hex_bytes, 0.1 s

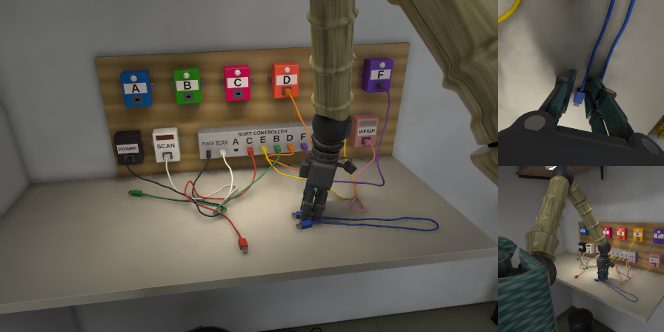R 144 504 763, -14 99 2, -14 0 -99, 26. Base. Camera 527, -1 44 90, 100 3 0

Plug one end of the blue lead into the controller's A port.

800800800800800800FF7800800800
